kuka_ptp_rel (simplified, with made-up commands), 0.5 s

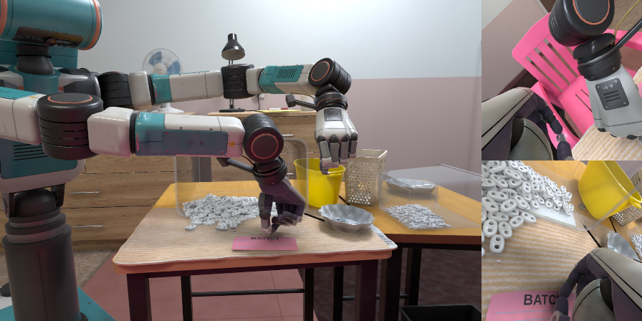R joints 98 -23 -85 31 94 -67 -47, 604 269 11, 3 -20 -98, -12 97 -20, 0, tips 18 40 103, 20 54 102, 7 35 80, -8 30 72, -18 31 64. L joints 121 60 -105 74 124 -61 -50, 678 345 137, 0 0 -100, -57 82 0, 0, tips 18 -34 104, 18 -61 105, 7 -34 82, -8 -30 74, -18 -31 66. Torso joints 102. Camera 1015 -254 285, -68 71 -17, 73 69 -2

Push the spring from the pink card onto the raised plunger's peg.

R: PTP_REL {A1 0.66, A2 0.16, A3 -4.40, A4 0.06, A5 4.44, A6 1.85, A7 -0.33}
R: GRIP(0.2)
R: SET_thumb({thumb_x 0.0, thumb_y -1.1, thumb_z 0.5})
R: SET_index({index_x -0.5, index_y 2.3, index_z 1.0})
R: SET_middle({middle_x 0.1, middle_y 1.2, middle_z 4.0})
R: SET_ring({ring_x 0.1, ring_y 1.0, ring_z 3.1})
R: SET_little({little_x -0.6, little_y 0.7, little_z 3.0})
